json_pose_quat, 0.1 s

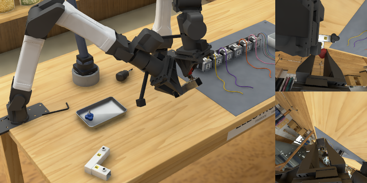R 354 131 94, 42 69 -59, -70 -17 -70, 25. L 344 179 156, 30 9 -95, -15 99 5, 27. Camera 1216 -700 986, -63 49 -60, 60 80 2
{"right": {"position": [0.354, 0.131, 0.094], "rotation": [0.454, -0.764, 0.458, -0.002], "gripper": 0.025}, "left": {"position": [0.344, 0.179, 0.156], "rotation": [0.155, -0.069, 0.985, 0.036], "gripper": 0.027}}

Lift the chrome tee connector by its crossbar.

{"right": {"position": [0.354, 0.132, 0.094], "rotation": [0.455, -0.765, 0.456, 0.001], "gripper": 0.015}, "left": {"position": [0.342, 0.180, 0.156], "rotation": [0.153, -0.053, 0.985, 0.052], "gripper": 0.023}}
